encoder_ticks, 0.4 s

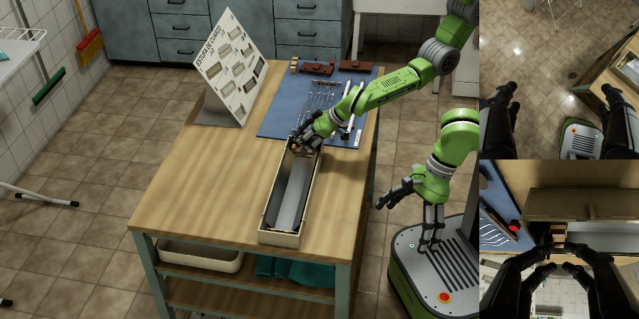R joints -14 -23 46 67 -17 -71 -18, 556 -208 72, 60 -38 -71, 48 87 -6, 15, tips 18 -16 146, 18 15 147, -18 12 146, -18 -12 146. L joints 30 -21 72 75 53 -125 120, 504 399 274, 43 8 -90, 21 -98 1, 126, tips 18 74 147, 18 -74 147, -18 -74 147, -18 74 147. Torso joints 781. Base. Camera 973 1167 1246, -11 -75 -65, -97 23 -10
1883,1784,2567,2808,1858,1240,1843,15,18,-16,146,18,15,147,-18,12,146,-18,-12,146,2389,1809,2867,2896,2647,621,3414,126,18,74,147,18,-74,147,-18,-74,147,-18,74,147,781,0,0,2048

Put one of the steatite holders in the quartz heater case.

1886,1782,2566,2809,1859,1243,1841,0,18,-6,143,18,2,142,-18,-1,142,-18,0,141,2389,1809,2867,2896,2647,622,3414,126,18,74,147,18,-74,147,-18,-74,147,-18,74,147,781,0,0,2048
